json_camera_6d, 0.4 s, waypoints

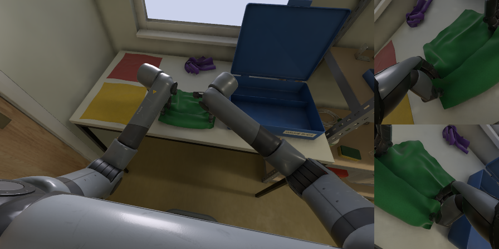R 106 -36 720, -3 79 61, 10 -60 79, 24, tips 17 25 123, 25 65 124, 6 66 124, -15 69 121. L -103 -68 742, -8 79 60, -22 58 -79, 22, tips 17 -26 123, 25 -64 124, 6 -65 124, -14 -68 122. Base. Head 10 56. Camera 1397, 0 -56 -83
{"right": {"position": [0.106, -0.036, 0.720], "rotation": [-0.995, -0.086, 0.059, 0.099, -0.602, 0.792], "gripper": 0.024, "thumb": [0.017, 0.025, 0.123], "index": [0.025, 0.065, 0.124], "middle": [0.006, 0.066, 0.124], "ring": [-0.015, 0.069, 0.121]}, "left": {"position": [-0.103, -0.068, 0.742], "rotation": [0.972, 0.198, -0.126, -0.219, 0.576, -0.787], "gripper": 0.022, "thumb": [0.017, -0.026, 0.123], "index": [0.025, -0.064, 0.124], "middle": [0.006, -0.065, 0.124], "ring": [-0.014, -0.068, 0.122]}, "base": [0.000, 0.000, 0.000], "head": [0.173, 0.978]}

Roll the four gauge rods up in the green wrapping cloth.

{"right": {"position": [0.108, -0.040, 0.728], "rotation": [-0.994, -0.084, 0.063, 0.104, -0.691, 0.715], "gripper": 0.042, "thumb": [0.017, 0.021, 0.124], "index": [0.027, 0.081, 0.124], "middle": [0.006, 0.079, 0.124], "ring": [-0.015, 0.072, 0.121]}, "left": {"position": [-0.102, -0.072, 0.751], "rotation": [0.972, 0.198, -0.124, -0.227, 0.669, -0.708], "gripper": 0.044, "thumb": [0.017, -0.021, 0.123], "index": [0.026, -0.081, 0.123], "middle": [0.006, -0.080, 0.123], "ring": [-0.014, -0.072, 0.121]}, "base": [0.000, 0.000, 0.000], "head": [0.172, 0.978]}
